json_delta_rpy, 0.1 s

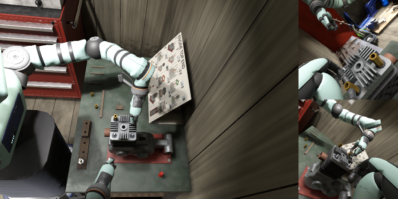R 475 -184 1081, 7 20 -98, 36 91 21, 14, tips 14 20 91, 14 58 92, 6 36 62. L 555 34 1044, -1 -4 -100, 6 100 -4, 5, tips 14 -27 90, 15 -50 93, 5 -38 52. Base. Camera 512 -331 1797, 12 51 -85, 99 -2 13

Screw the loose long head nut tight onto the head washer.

{"right": {"grip": 0.17}, "left": {"position": {"x": 0.3, "y": 0.7, "z": 0.8}, "rotation": {"roll": 0.2, "pitch": 0.1, "yaw": 12.8}, "grip": 0.10, "thumb": {"thumb_x": 0.0, "thumb_y": 1.5, "thumb_z": 0.1}, "index": {"index_x": 0.0, "index_y": -1.7, "index_z": 0.4}}}
